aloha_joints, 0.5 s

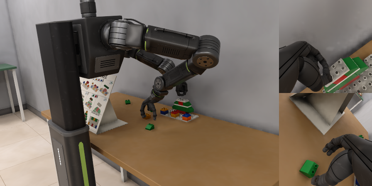R joints 73 48 -124 126 58 -26 -12, 272 -78 61, 0 0 -100, -13 99 0, 57, tips 13 4 104, 20 73 105, 6 74 106, -8 34 56, -18 33 50. L joints 74 7 -106 85 36 -73 98, 527 -59 103, 0 0 -100, -100 -5 0, 0, tips 14 -34 90, 17 -42 91, 5 -36 56, -8 -33 51, -18 -33 46. Torso joints 769. Base. Camera -491 -1044 506, 58 78 -25, 79 -61 -8
[1.296, 0.120, -1.842, 1.488, 0.630, -1.276, 1.707, 0.00, 0.014, -0.034, 0.090, 0.017, -0.042, 0.091, 0.005, -0.036, 0.056, -0.008, -0.033, 0.051, -0.018, -0.033, 0.046, 1.278, 0.840, -2.155, 2.200, 1.007, -0.452, -0.212, 0.70, 0.013, 0.004, 0.104, 0.020, 0.073, 0.105, 0.006, 0.074, 0.106, -0.008, 0.034, 0.056, -0.018, 0.033, 0.050, 0.769, 0.000, 0.000, 0.000]

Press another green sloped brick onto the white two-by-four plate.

[1.379, 0.275, -1.875, 1.694, 0.649, -1.256, 1.694, 0.37, 0.012, -0.005, 0.095, 0.013, -0.073, 0.096, 0.005, -0.036, 0.059, -0.008, -0.034, 0.053, -0.018, -0.033, 0.047, 1.206, 0.812, -2.155, 2.123, 0.956, -0.414, -0.218, 0.54, 0.013, 0.012, 0.104, 0.020, 0.066, 0.105, 0.006, 0.067, 0.106, -0.008, 0.034, 0.055, -0.017, 0.033, 0.050, 0.769, 0.000, 0.000, 0.000]
